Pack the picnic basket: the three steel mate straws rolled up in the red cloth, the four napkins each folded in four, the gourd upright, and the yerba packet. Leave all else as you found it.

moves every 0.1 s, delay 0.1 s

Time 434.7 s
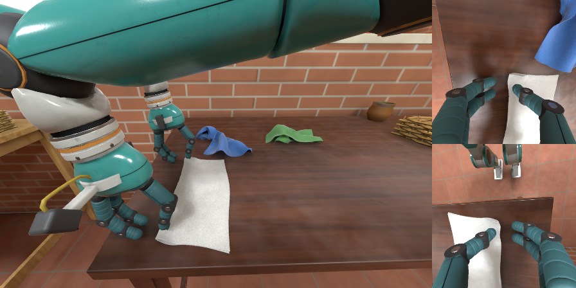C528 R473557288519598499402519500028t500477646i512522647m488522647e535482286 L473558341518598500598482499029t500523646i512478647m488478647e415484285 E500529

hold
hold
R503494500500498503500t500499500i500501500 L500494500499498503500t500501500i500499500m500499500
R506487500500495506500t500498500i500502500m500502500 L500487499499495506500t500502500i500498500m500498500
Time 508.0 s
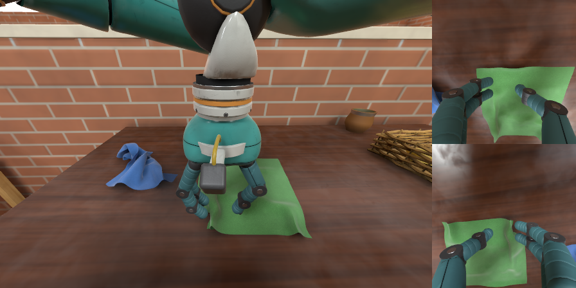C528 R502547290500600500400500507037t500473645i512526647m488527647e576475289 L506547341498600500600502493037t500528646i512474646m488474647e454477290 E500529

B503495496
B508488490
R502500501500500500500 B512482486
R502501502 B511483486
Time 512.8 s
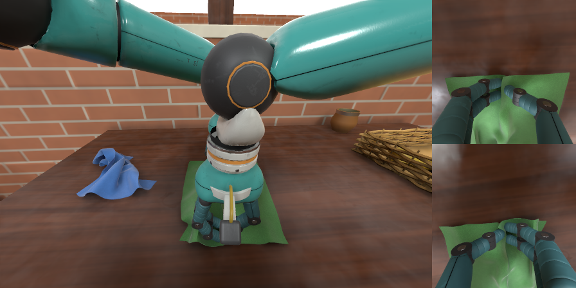C528 R504562288496600500400496503000t500492641i512508643m488509643e578484287 L505562338495600501600506497002t500509641i512489643m488489643e455485288 E500529

L500505500500500501500t500496499
Rt500504499i500496499m500496499 L500505500t500496499i500504500m500504500
R501505500499500500500t500505499m500495499
R501504500499500501500 L500504500499500501500t500495499i500505499m500505499
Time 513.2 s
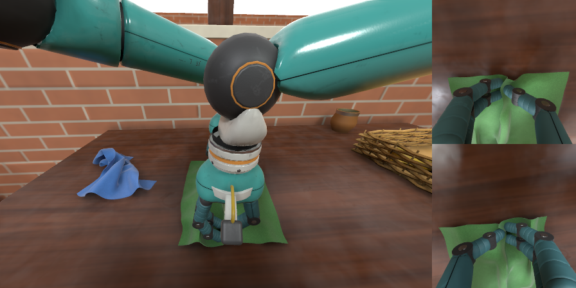C528 R504562289495600501400495503000t500493642i512508644m488508644e579484287 L505562338493600501600507497000t500508642i512491644m488491644e456484288 E500529

Ri500495499
R500504500 L500504500500500500500t500494498
Li500506499m500505499
R500503500t500505498i500494498m500494498
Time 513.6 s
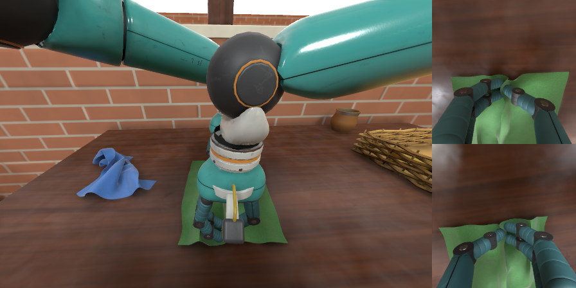C528 R504561289494600500400494503000t500493642i512508644m488508644e580484287 L505562338493600500600507497000t500507642i512491644m488491644e457484288 E500529

hold
Li500506498m500505498
L500504500t500493497
Rt500506498
L500503500
R500499500 L500499500
R500494500500500499500 L500494500499500499500
R500486500 L500485500500500497500t500494498m500505498
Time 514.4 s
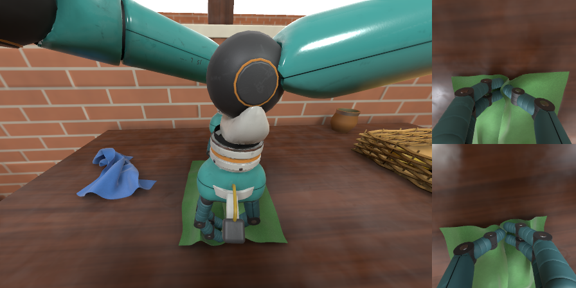C528 R504561288495600500400495503000t500494642i512507644m488507644e580484287 L505562338493600500600507497000t500507642i512492645m488492645e456484288 E500529

R500480500500500498500m500494498 L500479500500500497500m500506498
R501479500 L501479499499500498500
R503480499 L503480499t500494497i500506498
R506481499t500506498i500494499 L506480500500500499500t500493497
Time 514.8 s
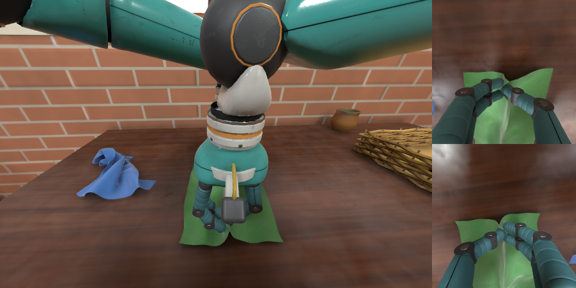C528 R504553288497600500400497503000t500494642i512507644m488507645e579479288 L505553338496600500600504497000t500506643i512492645m488492645e453480290 E500529

R508481499500500499500 L508481500
R510481500i500494498m500494498 L509482499
R511482500499500499500t500507497m500493498 L511483499m500507498
R512483499i500493497 L512484499499500499500i500506498
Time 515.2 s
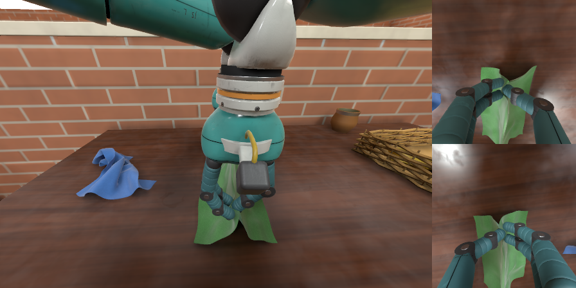C528 R507544288498600501400498503000t500494643i512506645m488507645e583473288 L509544338497600500600503497000t500506643i512492645m488492645e454475290 E500529

R513484499 L513484499
R514484499500500499500t500508496m500493497 L514484499500500499500i500506498m500507497
R515485500 L515485500t500492497
R516486500500500499500 L516487500500500499500i500506498
